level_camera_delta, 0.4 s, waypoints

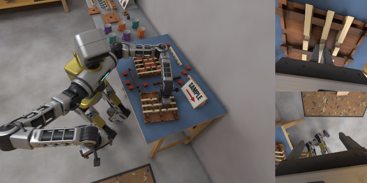R -160 792 195, 0 100 0, -86 0 -51, 110. L 202 946 541, 0 100 0, 12 0 -99, 13. Base. Camera 983, 3 83 56, 100 -3 0

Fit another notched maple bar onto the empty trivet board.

R500500500 L500500500500500500519 B500500500
